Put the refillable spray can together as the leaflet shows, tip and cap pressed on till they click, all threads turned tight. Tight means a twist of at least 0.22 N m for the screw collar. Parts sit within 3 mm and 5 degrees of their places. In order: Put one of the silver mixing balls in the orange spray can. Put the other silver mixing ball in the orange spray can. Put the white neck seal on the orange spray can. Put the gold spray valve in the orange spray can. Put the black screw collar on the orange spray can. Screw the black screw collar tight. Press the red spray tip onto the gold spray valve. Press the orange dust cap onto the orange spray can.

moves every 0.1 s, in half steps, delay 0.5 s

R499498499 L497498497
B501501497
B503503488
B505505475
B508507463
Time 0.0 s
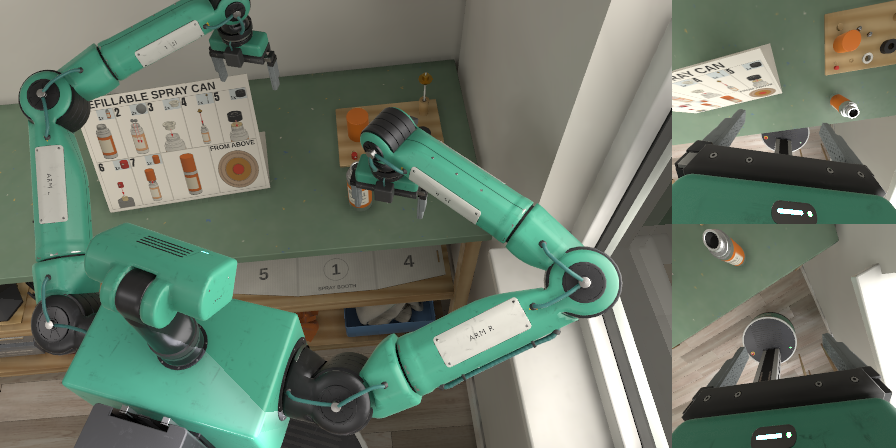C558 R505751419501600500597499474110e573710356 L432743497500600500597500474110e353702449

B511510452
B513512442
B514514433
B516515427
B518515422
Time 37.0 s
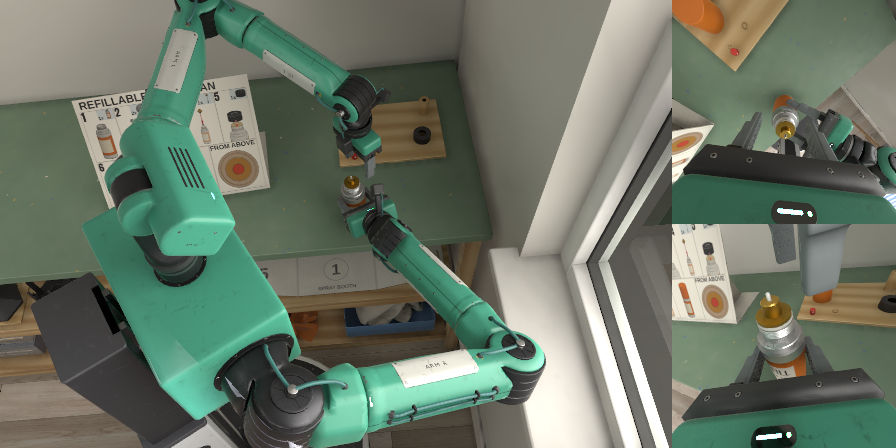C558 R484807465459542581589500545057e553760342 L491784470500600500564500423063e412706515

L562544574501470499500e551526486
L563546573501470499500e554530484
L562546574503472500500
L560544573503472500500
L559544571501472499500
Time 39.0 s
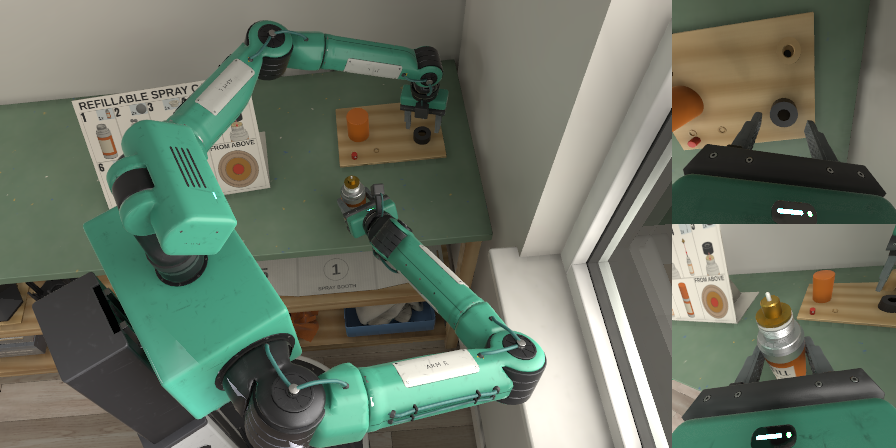C558 R484807465459542581589500545057e553761342 L530817521500600500597500478063e442730506

L500502497
hold
hold
L497498497500500500460
L497496497500500500460
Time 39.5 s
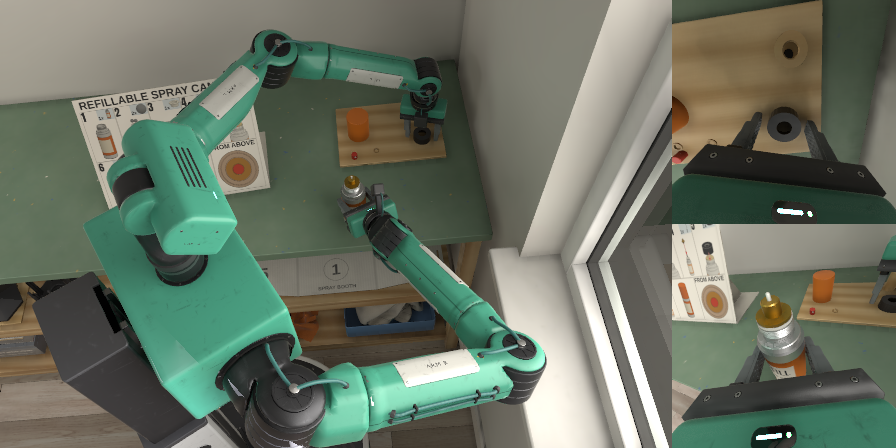C558 R484807465459542581589500545057e553761342 L530825522500600500597500478063e444735505

L497496497500500500460
L499496496501500499490
L499494496501500499490
L497476494500500500490
L493456493500498500500
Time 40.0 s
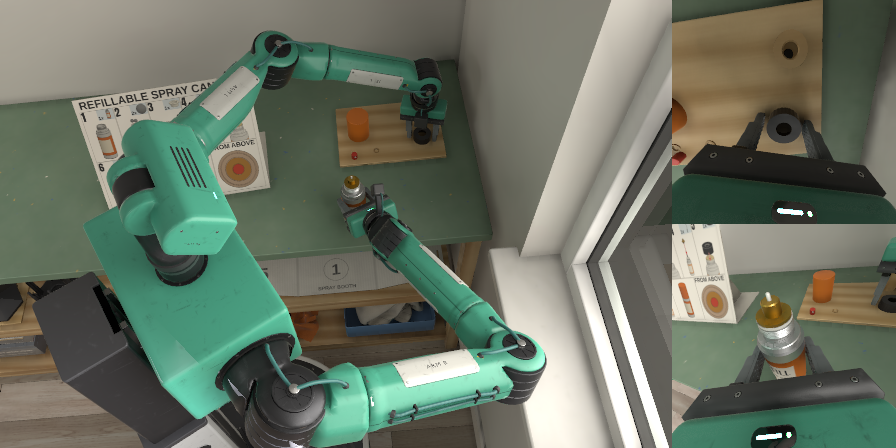C558 R484807465459542581589500545057e553761342 L530825522500600500597500478046e444735505

L480442474500490500500e480460514
Re500496503 L465438456500482500500e469450519
L453438440500476500500
L446442430499474501500
L443444424499472501500
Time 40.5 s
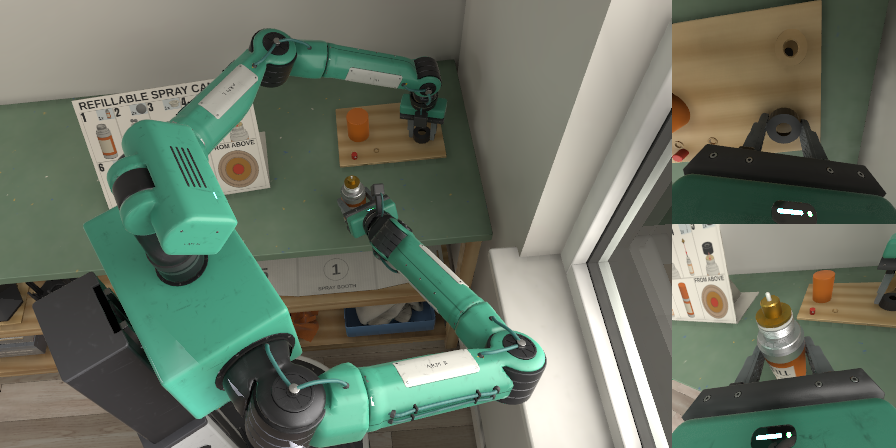C558 R484807465459542581589500545057e553761342 L530824521500600500597500477045e443734505

L441446423499470501500
L441446423499470501500
L441446423499470501500e466464508
L441444423499470501500e465462507
L440444424499470501500e470466504
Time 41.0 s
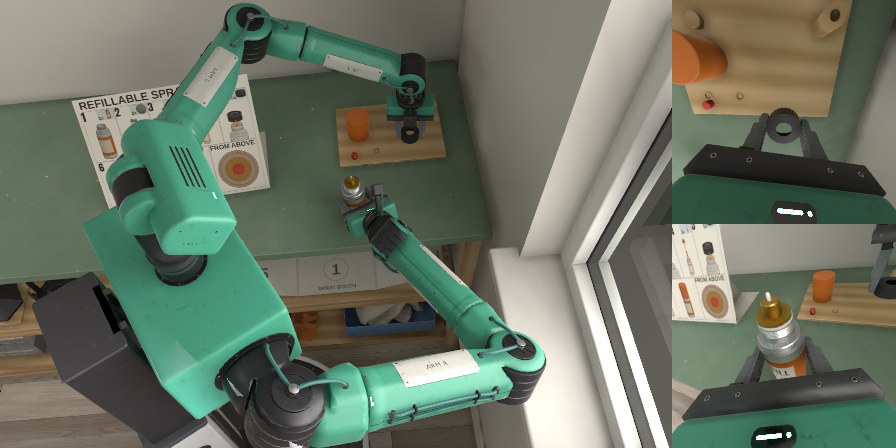C558 R484807465459542581589500545057e553761342 L519808508501600501600499496045e432722511

L441446423499470501500e470472504
L441446423499472501500e477470500
L441446423500472500500
L444446426500470500500
L448452433499470501500
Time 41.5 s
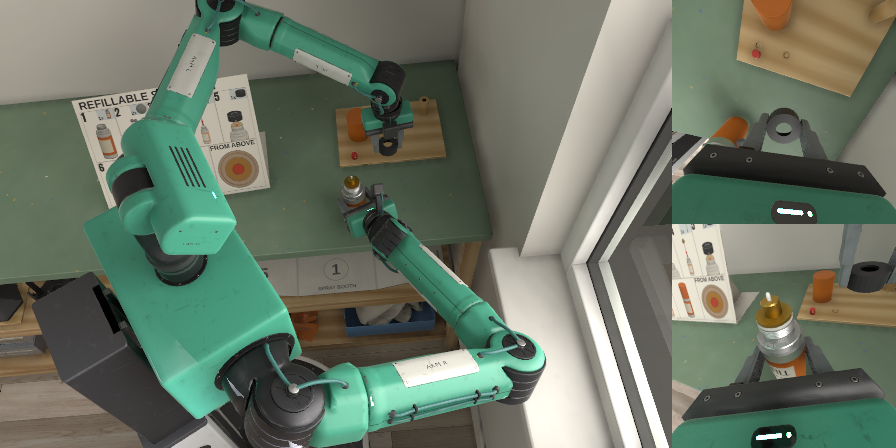C558 R484807465459542581589500545057e553761342 L505794489501600501597499523045e420711514

L457464444499474501500
L471492459499484501500
L483514474
L492518486
hold
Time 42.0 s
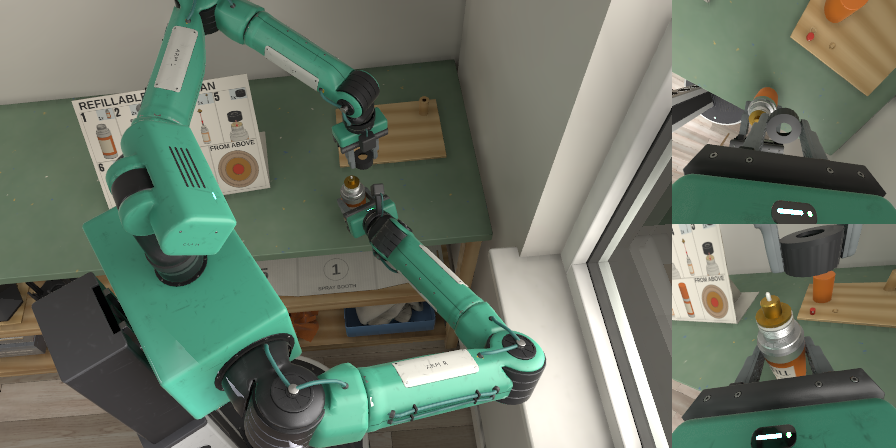C558 R484807465459542581589500545057e553761342 L490781469501600501588499547045e412703514

hold
hold
L499516499e507502499
L499534499
L500542497
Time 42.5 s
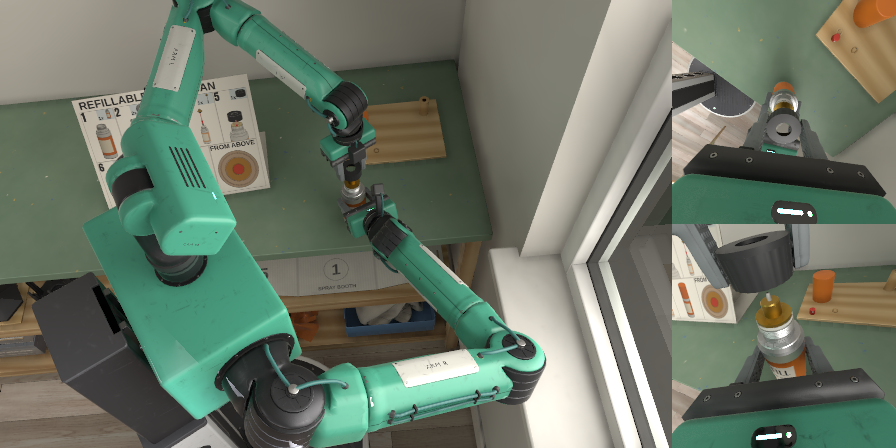C558 R484807465459542581589500545057e553761342 L485781462500600500583500555045e412702514

L499540496
L499534496
L497528497
L499516499
L500506497
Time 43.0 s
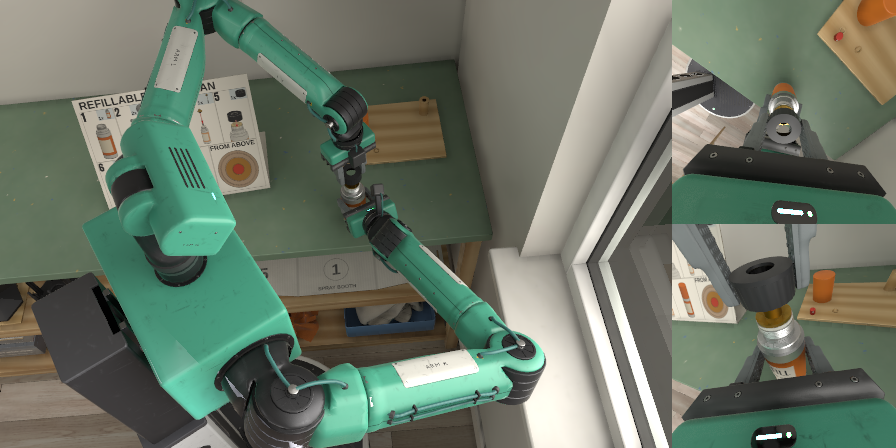C558 R484807465459542581589500545057e553761342 L485786462500600500583500555045e413703514

hold
hold
L500502497501546499500
L500502497501590499500e503500500
L500502497501612499500
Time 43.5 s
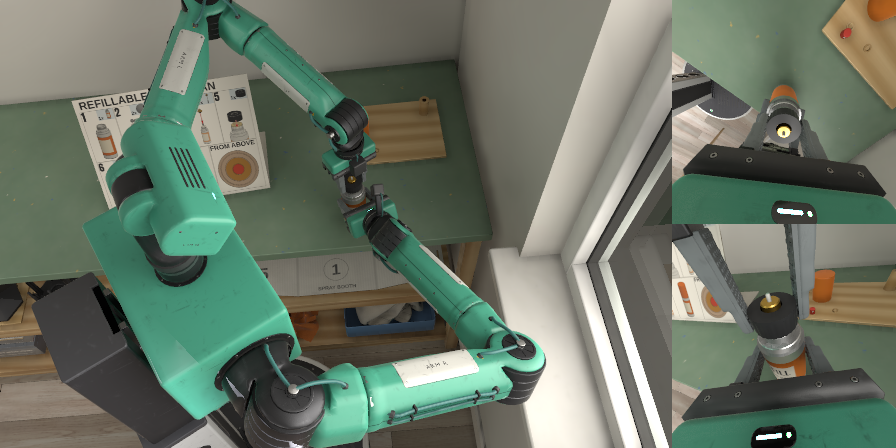C558 R484807465460543581589500545057e553761342 L485792462500600500583500555045e415707515

L500502497501614499500
L500502497501614499500e503502500
L500502497501612499500
L500502497501614499500
L499500496500614497500e500502500
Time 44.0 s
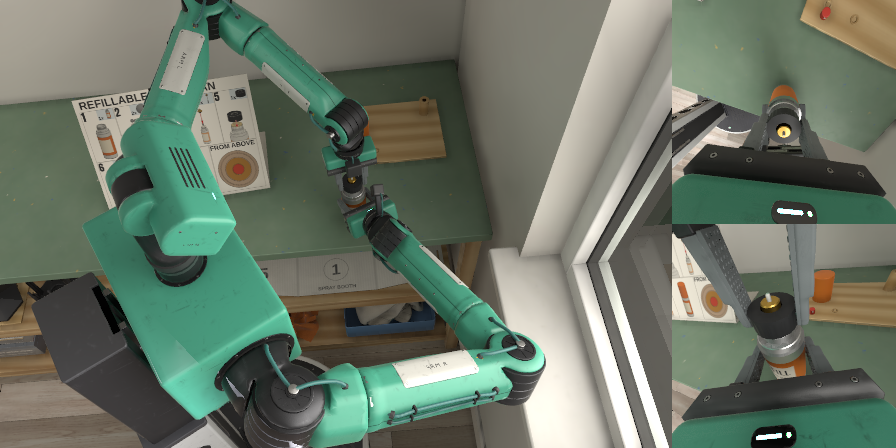C558 R484807465460542581589499545057e553761342 L485792462500600500598500518045e415707515

L497500497500614497500
L499500496500614497500
L499500496500614497500e499502501
L500498497501610499500
L500498497501592499500
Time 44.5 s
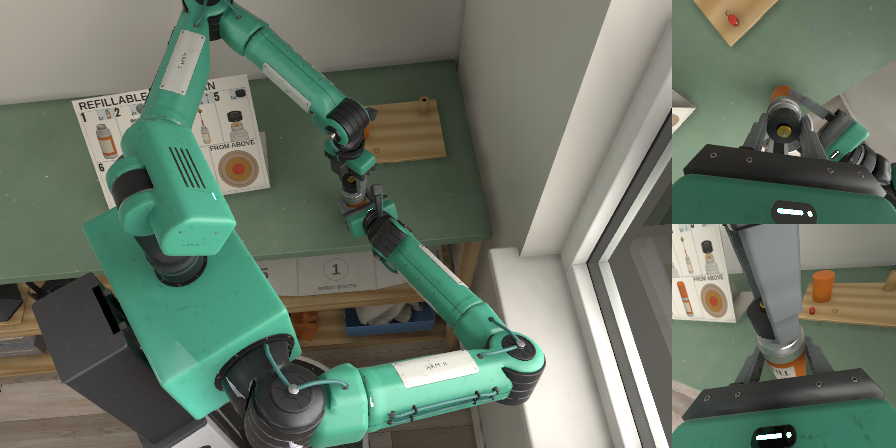C558 R484807465460543581589499545057e553761342 L485793462499600500567500426045e415708515

L499500496500568500511
L497498497499536499500
hold
L500496497501502499500
L500498497501494499500
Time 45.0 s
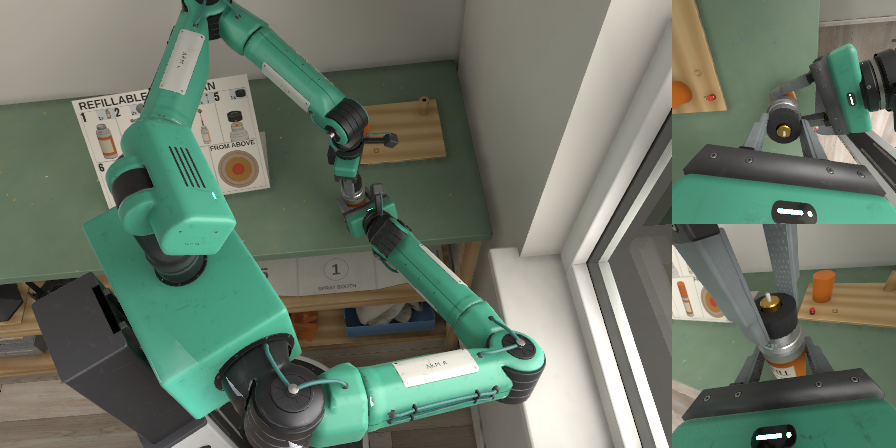C558 R484807465460543581589499545057e553760342 L485792462500600500483500401045e415707515

L500498497500456500500e506496497
L500498497500414500500
L500498497500394500500
L497498497500390500500e506498497
L499498499500388500500
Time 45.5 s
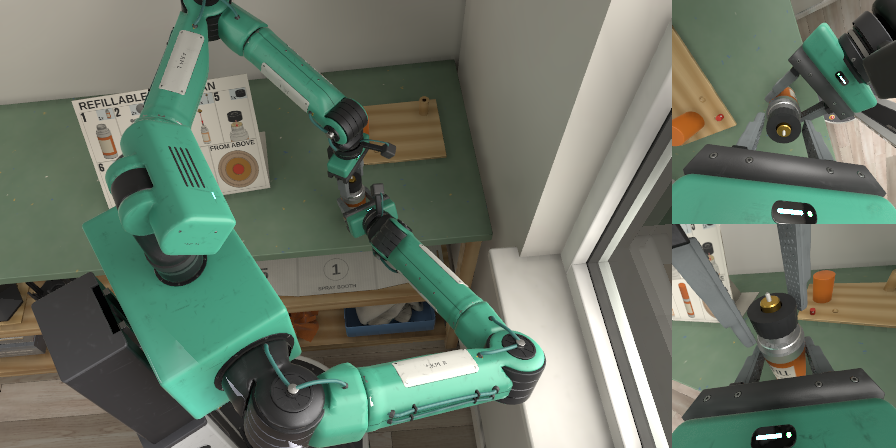C558 R484807465459542581589500545057e553760342 L485793462500600500454500411056e414708515

L500498497500388500500
L499498496499388501500e504500499
L500498497500390500500
L499498499500390500500e506498497
L497498497500388500500
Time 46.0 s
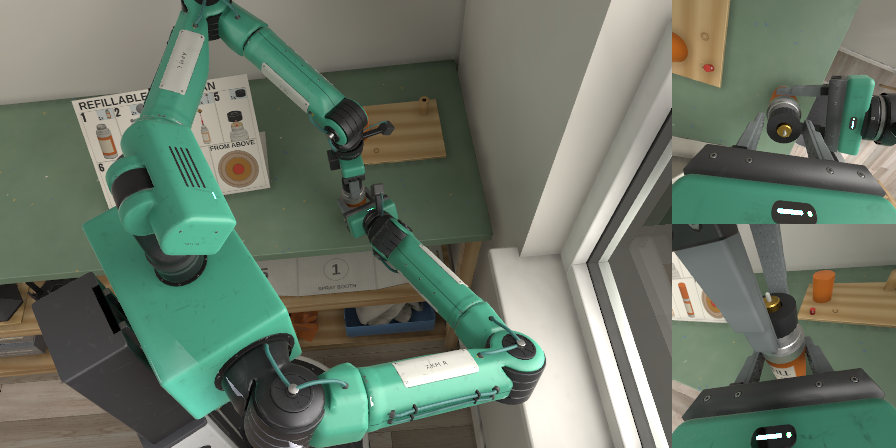C558 R484807465459542581589500545057e553760342 L485793462501600500531500405056e414708515

L497498497500388500500e504500499
L500498497500390500500
L500498497500390500500e504498499
L500498497500390500500
L499498496500388500500e504498499
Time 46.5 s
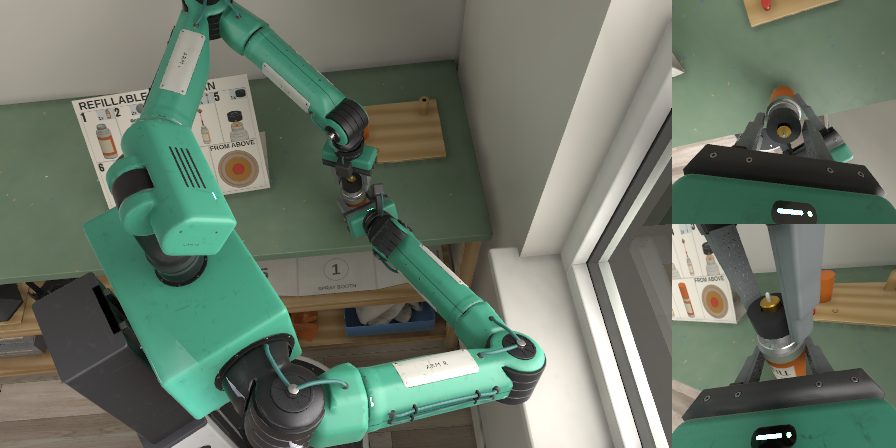C558 R484807465459542581589500545057e553761342 L485793462500600500594500466056e415707515

L497498497500388500500
L499498499500390500500
L500498497500390500500e504498499
L500498497500388500500
L499498496501388501500
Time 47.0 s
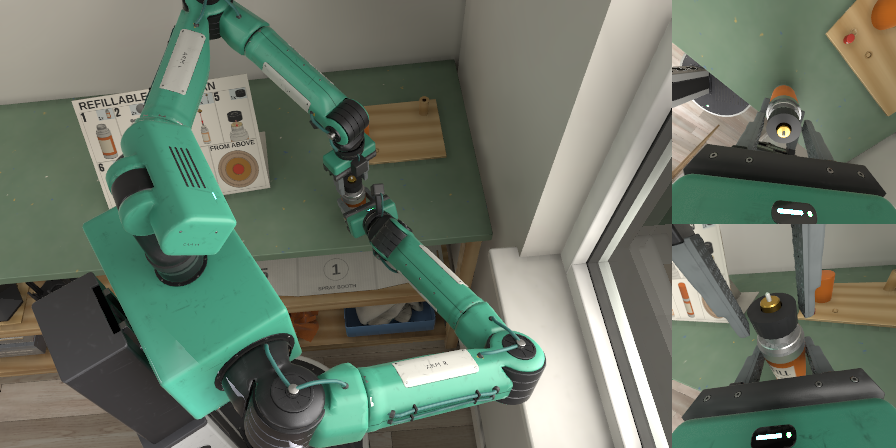C558 R484807465459542581589500545057e553761342 L485793462499600500573500569056e415707515

L497498497501390501500e504498499
L500498497500390500500
L500498497500390500500e506496497
L497498497500388500500
L497496497500388500500
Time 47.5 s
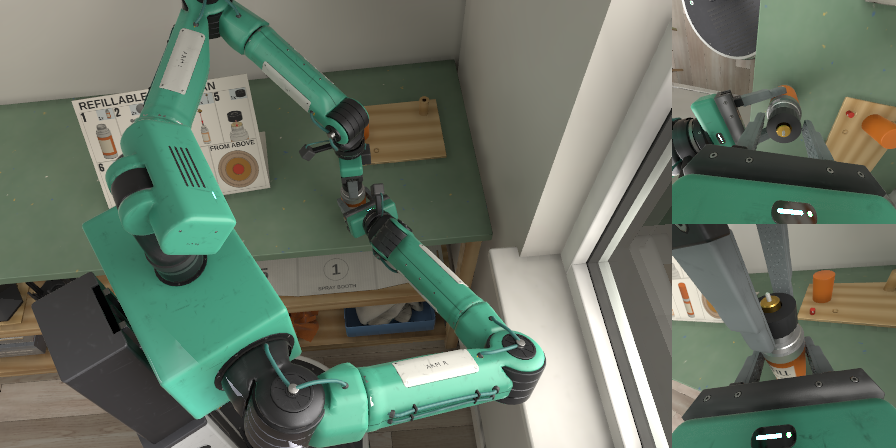C558 R484807465459542581589500545057e553760342 L485793462500600499480500598056e415706515

L499498496500388500500e506500497
L500498497501390501500
L500498497501394501500
L500498497500412500500e506500497
L499498499500434500500
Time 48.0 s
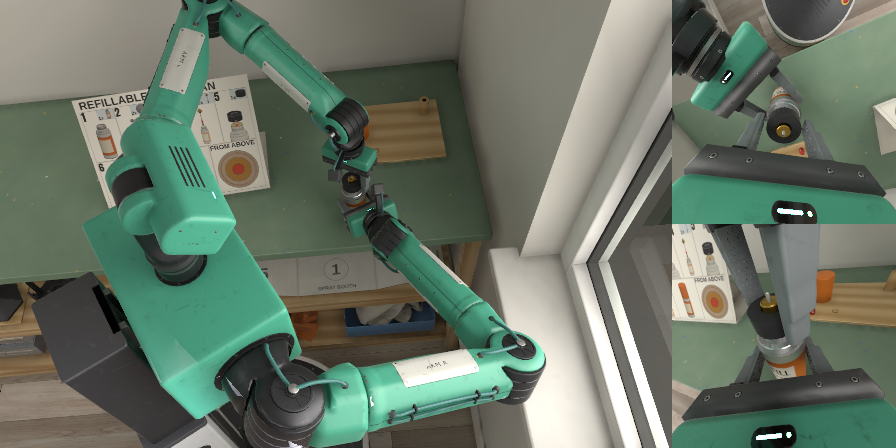C558 R484807465459542581589500545057e553760342 L485793462500600499407500536056e415706515

L499498499500464500500
hold
hold
L499498496500500500460
L499498496500500500460
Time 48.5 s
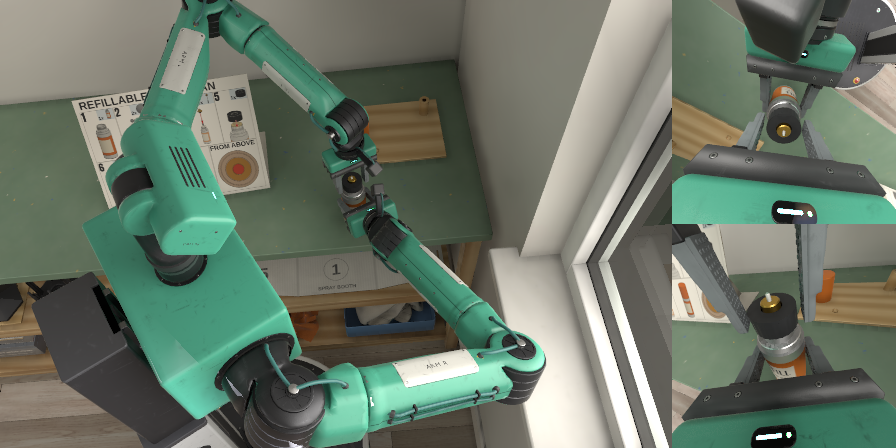C558 R484807465459542581589500545057e553760342 L485793462500600500414500450056e415706515

L500498497500500500460
L500498497500500500490
L500498497500500500490
L499498496500500500490
hold
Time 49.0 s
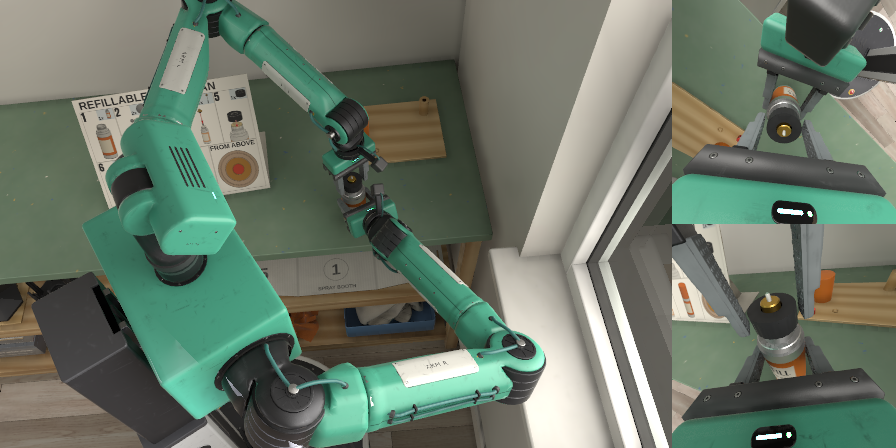C558 R484807465459542581589500545057e553760342 L485793462500600499419500441046e415705515

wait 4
L499498499
hold
hold
hold
L499498499501546499500e506500497
L499498499501590499500
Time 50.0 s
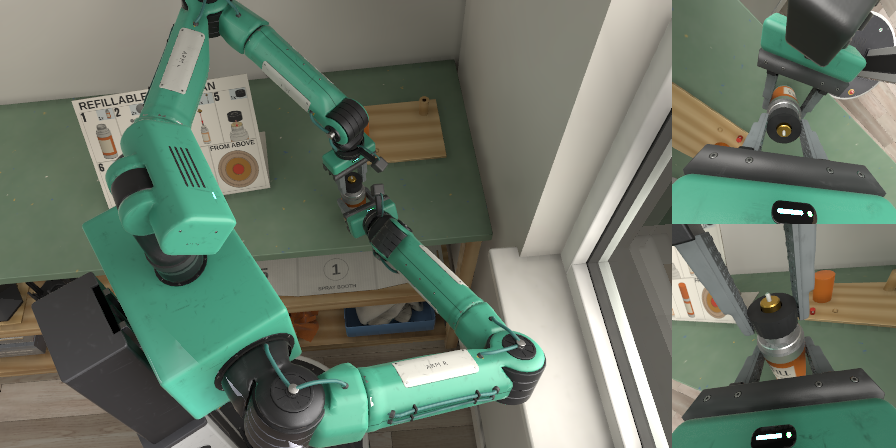C558 R484807465459542581589500545057e553760342 L485793462500600499419499441045e415705514

L499498499501610499500
L499500499500610500500e504502499
L499498499501610499500
L500498497501610499500
L499498496501612499500e507504499
L499498499501612499500
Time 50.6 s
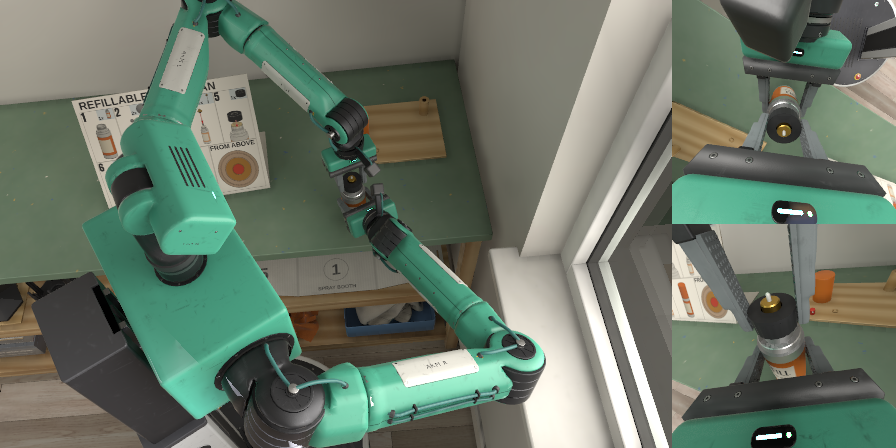C558 R484807465460542581589500545057e553760342 L485793462500600499405500469045e415705515

L499498499501612499500e504502499
L499500499501610499500
L500498497501610499500e504500499
L500498497501610499500
L500498497501612499500e504500499
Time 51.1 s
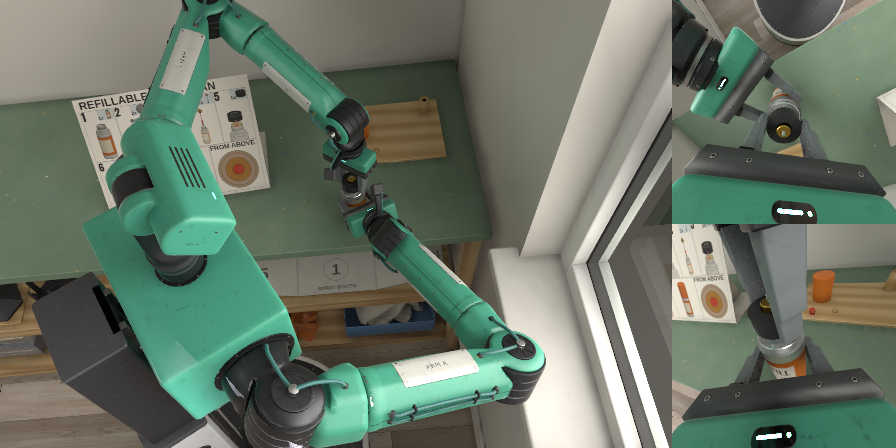C558 R484807465460542581589499545057e553761342 L485793462499600499422500563045e415706515

L499498499499612499500
L499498499499612499500
L499498499501610499500e499498501
L500498497501610499500
L500498497501612499500
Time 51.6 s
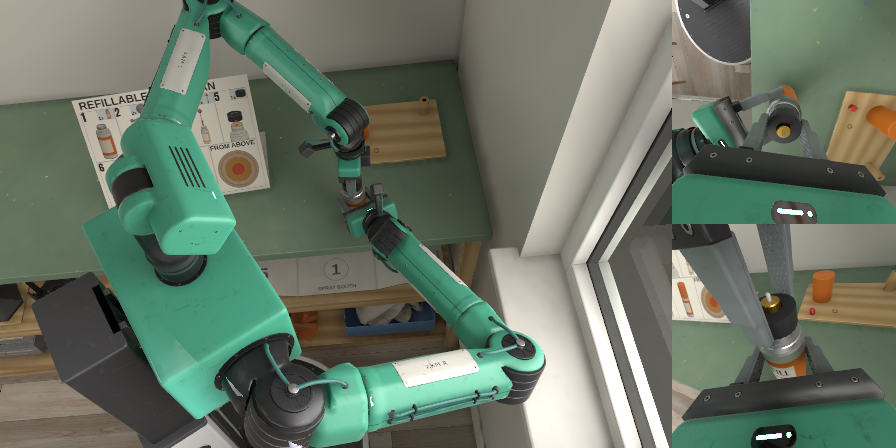C558 R484807465460542581589499545057e553761342 L485793462499600500511500599045e415706515

L500498497501612499500e499500501
L499498499501610499500
L500498497500610500500
L500498497500612500500e501504501
L500498497501612499500
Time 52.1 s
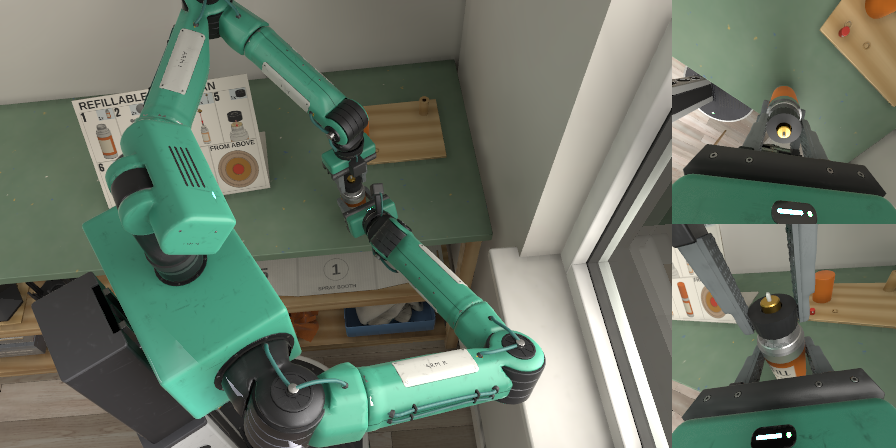C558 R484807465460542581589499545057e553761342 L485793462500600500590500544045e415707515

L500498497501610499500e504500499
L499498496500610500500
L500498497500612500500e504500499
L499498499500612500500
L499498499500608500500
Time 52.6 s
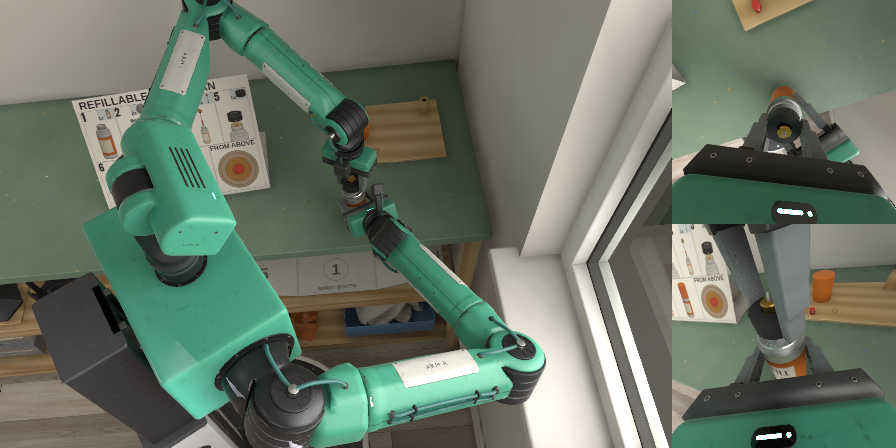C558 R484807465460543581589500545057e553760342 L485793462500600500585500448045e415707515

L499498499501588499500e504504499
L500498497501564499511
L499498496500536500500
hold
hold
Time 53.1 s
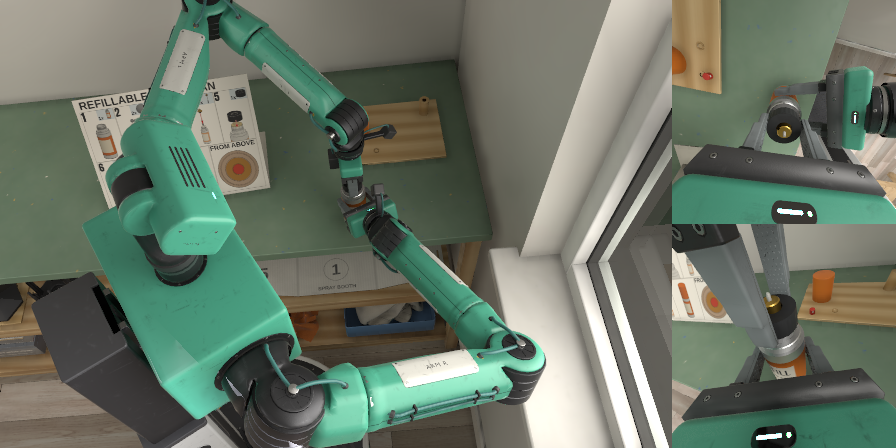C558 R484807465459542581589500545057e553761342 L485793462500600500501500400045e415708515

L500498497501492499500
L500498497500456500500e506498497
L500498497500414500500
L499498499500392500500e501498499
L497498497500390500500
